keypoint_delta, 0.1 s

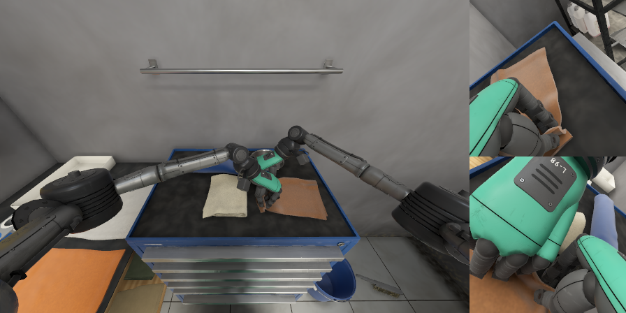R 108 451 415, 1 100 -8, -100 1 -1, 6, tips 15 31 125, 17 51 125, 4 51 126, -13 48 122, -27 49 109. L 108 451 320, 0 100 -8, -100 1 1, 4, tips 12 -31 125, 19 -50 125, 4 -51 126, -13 -49 122, -27 -48 110. Base. Head 0 36. Camera 580, 0 61 79, 100 0 0

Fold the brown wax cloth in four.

R501498501496499500506499500t503528490i502485494m501493496r500499500l500500500 L500498501503500498494500498t506471490i501515494m501509496r501504498l500500500 B500500500 E499500
